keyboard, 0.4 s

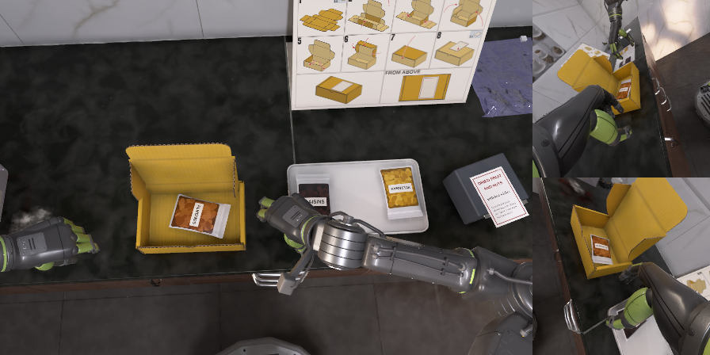R 39 894 200, 0 100 0, -69 0 72, 77, tips 15 1 124, 23 93 125, 7 93 125, -10 41 66, -21 39 60. L -340 875 151, 20 98 9, -91 21 -36, 18, tips 15 -24 124, 15 -69 125, 7 -44 74, -10 -40 67, -22 -39 59. Base. Camera 1842, 1 94 33, 100 -1 0

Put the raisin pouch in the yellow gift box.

R> d29 f4 w16 q16
